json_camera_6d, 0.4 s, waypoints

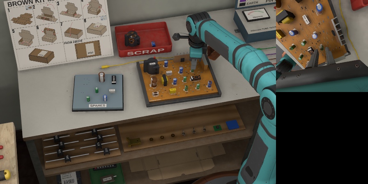R 233 -118 1934, 0 64 77, 8 -77 63, 23. Camera 2287, 1 -63 -77
{"arm": {"position": [0.233, -0.118, 1.934], "rotation": [-0.997, -0.063, 0.046, 0.078, -0.769, 0.635], "gripper": 0.023}}

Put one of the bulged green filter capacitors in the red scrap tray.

{"arm": {"position": [0.234, -0.100, 1.955], "rotation": [-0.997, -0.064, 0.046, 0.078, -0.769, 0.634], "gripper": 0.023}}
